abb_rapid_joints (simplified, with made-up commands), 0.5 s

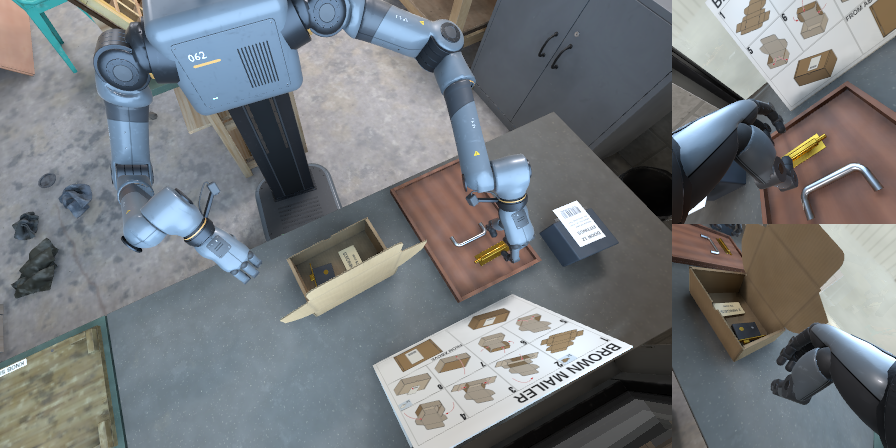R joints 13 32 -6 118 -136 85 173, 491 -123 968, 0 -1 -100, 82 57 0, 23, tips 17 27 123, 25 67 125, 6 67 125, -14 67 121. L joints 21 67 -32 81 54 -44 29, 622 508 870, 0 0 -100, -98 -17 0, 22, tips 17 -22 108, 27 -76 109, 6 -44 75, -13 -40 67. Torso joints 691. Base. Camera 770 68 1690, -38 5 -92, 30 95 -7
T_ROB_R: MoveAbsJ [12.8,31.6,-6.3,117.8,-136.1,85.1,172.6], v10, fine, tool0;
T_ROB_R: g_MoveTo 23.3;
T_ROB_R: Set_thumb [17.2,27.3,123.3];
T_ROB_R: Set_index [25.3,66.9,124.7];
T_ROB_R: Set_middle [5.6,67.3,124.8];
T_ROB_R: Set_ring [-14.4,67.3,120.7];
T_ROB_L: MoveAbsJ [21.2,67.2,-31.9,81.4,53.8,-43.5,28.6], v10, fine, tool0;
T_ROB_L: g_MoveTo 21.6;
T_ROB_L: Set_thumb [17.4,-21.7,107.7];
T_ROB_L: Set_index [26.6,-75.9,109.4];
T_ROB_L: Set_middle [5.6,-43.8,74.9];
T_ROB_L: Set_ring [-13.1,-40.0,67.1];
Set_torso [691.5];
Set_base [0.0,0.0,0.0];

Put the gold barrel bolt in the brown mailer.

T_ROB_R: g_MoveTo 23.9;
T_ROB_R: Set_thumb [17.3,26.9,123.4];
T_ROB_R: Set_index [25.1,67.1,124.7];
T_ROB_R: Set_middle [5.6,67.5,124.8];
T_ROB_R: Set_ring [-14.6,67.3,120.8];
T_ROB_L: MoveAbsJ [21.6,65.7,-32.7,79.4,53.3,-42.4,27.9], v30, fine, tool0;
T_ROB_L: g_MoveTo 16.1;
T_ROB_L: Set_thumb [17.4,-24.7,107.0];
T_ROB_L: Set_index [26.4,-69.4,109.3];
T_ROB_L: Set_middle [5.6,-43.8,75.8];
T_ROB_L: Set_ring [-13.0,-40.0,66.0];
